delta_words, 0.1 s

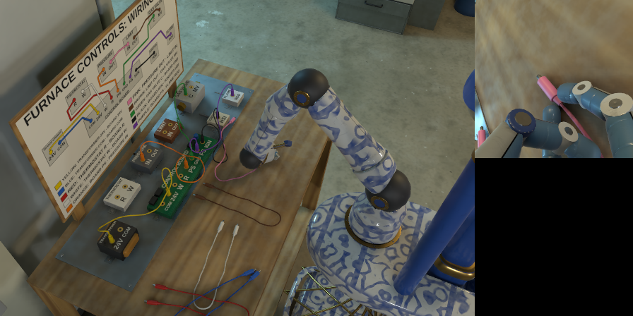R 116 1216 1052, 26 64 72, -21 77 -60, 21, tips 0 28 102, 14 5 146, -12 5 146. Base. Camera 2071, 1 77 63, 100 -1 0

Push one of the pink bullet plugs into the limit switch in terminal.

R down 2 away 1 tipaway 0 close 12t500500500i483497493m514497493 B500500500
